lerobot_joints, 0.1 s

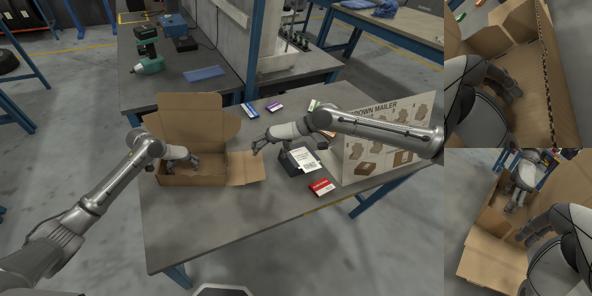R joints 57 58 -68 105 102 -42 -39, 598 -145 133, 2 13 -99, 11 98 13, 91, tips 10 -2 134, 26 104 136, 7 106 135, -11 44 71. L joints 20 31 -25 102 58 -72 -33, 584 188 18, 1 -1 -100, -40 92 -1, 75, tips 11 -5 134, 26 -96 135, 7 -97 135, -11 -44 71. Torso joints 802. Base. Head 3 49. Camera 130 4 697, 65 4 -76, 6 -100 0
{"right_j1.pos": 56.6, "right_j2.pos": 58.3, "right_j3.pos": -68.1, "right_j4.pos": 105.3, "right_j5.pos": 101.7, "right_j6.pos": -41.7, "right_j7.pos": -39.4, "right_grip.pos": 88, "right_thumb_x.pos": 10.0, "right_thumb_y.pos": -2.0, "right_thumb_z.pos": 134.1, "right_index_x.pos": 25.7, "right_index_y.pos": 104.5, "right_index_z.pos": 136.1, "right_middle_x.pos": 6.7, "right_middle_y.pos": 106.1, "right_middle_z.pos": 135.4, "right_ring_x.pos": -10.8, "right_ring_y.pos": 43.7, "right_ring_z.pos": 71.3, "left_j1.pos": 19.9, "left_j2.pos": 31.2, "left_j3.pos": -24.9, "left_j4.pos": 101.6, "left_j5.pos": 57.7, "left_j6.pos": -71.6, "left_j7.pos": -33.1, "left_grip.pos": 72, "left_thumb_x.pos": 11.2, "left_thumb_y.pos": -5.4, "left_thumb_z.pos": 133.7, "left_index_x.pos": 25.9, "left_index_y.pos": -95.9, "left_index_z.pos": 135.1, "left_middle_x.pos": 6.7, "left_middle_y.pos": -96.5, "left_middle_z.pos": 135.4, "left_ring_x.pos": -10.7, "left_ring_y.pos": -43.6, "left_ring_z.pos": 71.3, "t1.pos": 801.8, "forward.pos": 0.0, "left.pos": 0.0, "turn_left.pos": 0.0, "pan.pos": 3.4, "tilt.pos": 49.1}

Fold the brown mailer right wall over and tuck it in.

{"right_j1.pos": 53.4, "right_j2.pos": 64.1, "right_j3.pos": -70.4, "right_j4.pos": 111.8, "right_j5.pos": 91.4, "right_j6.pos": -33.8, "right_j7.pos": -25.9, "right_grip.pos": 72, "right_thumb_x.pos": 12.0, "right_thumb_y.pos": 8.0, "right_thumb_z.pos": 134.1, "right_index_x.pos": 25.7, "right_index_y.pos": 95.5, "right_index_z.pos": 135.1, "right_middle_x.pos": 6.7, "right_middle_y.pos": 95.1, "right_middle_z.pos": 135.4, "right_ring_x.pos": -10.8, "right_ring_y.pos": 43.7, "right_ring_z.pos": 71.2, "left_j1.pos": 19.6, "left_j2.pos": 31.0, "left_j3.pos": -24.8, "left_j4.pos": 100.4, "left_j5.pos": 58.6, "left_j6.pos": -70.7, "left_j7.pos": -34.6, "left_grip.pos": 57, "left_thumb_x.pos": 12.2, "left_thumb_y.pos": -12.4, "left_thumb_z.pos": 134.7, "left_index_x.pos": 25.9, "left_index_y.pos": -96.0, "left_index_z.pos": 135.1, "left_middle_x.pos": 6.7, "left_middle_y.pos": -95.6, "left_middle_z.pos": 135.4, "left_ring_x.pos": -10.7, "left_ring_y.pos": -43.6, "left_ring_z.pos": 71.4, "t1.pos": 801.2, "forward.pos": 0.0, "left.pos": -0.1, "turn_left.pos": 0.0, "pan.pos": 3.3, "tilt.pos": 49.1}
